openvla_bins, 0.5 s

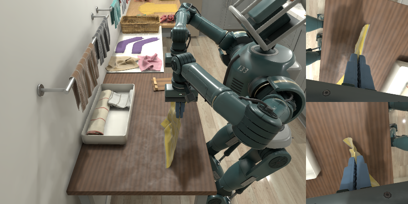R 107 -103 1048, 0 80 60, 100 0 -1, 2. L 98 45 852, 1 80 60, -100 1 1, 2. Base. Camera 819, -2 -80 -61

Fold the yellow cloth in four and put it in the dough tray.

144 79 157 128 128 128 0 148 79 157 128 128 128 0 128 128 128
